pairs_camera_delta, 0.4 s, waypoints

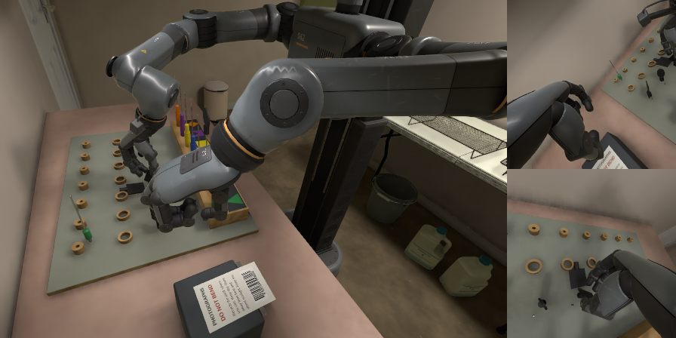R -272 3 657, 15 83 53, -94 -5 33, 20, tips 17 29 123, 25 66 124, 6 65 124, -13 40 67. L -94 73 372, -10 79 60, 98 -2 19, 20, tips 17 -21 108, 26 -72 109, 6 -44 74, -13 -40 66. Base. Camera 1315, 10 -79 -60

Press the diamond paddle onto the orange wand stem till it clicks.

R: position x=-1 y=+10 z=+7 rotation rx=+0.0 ry=-0.1 rz=+0.0 grip=-11 thumb thumb_x=-1 thumb_y=+5 thumb_z=+0 index index_x=+0 index_y=-5 index_z=+0 middle middle_x=+0 middle_y=-8 middle_z=+0 ring ring_x=+0 ring_y=+0 ring_z=+0 | L: position x=+0 y=+0 z=+0 grip=+1 thumb thumb_x=+0 thumb_y=+1 thumb_z=+1 index index_x=+0 index_y=+0 index_z=-1 middle middle_x=+0 middle_y=+0 middle_z=+0 ring ring_x=+0 ring_y=+0 ring_z=+0
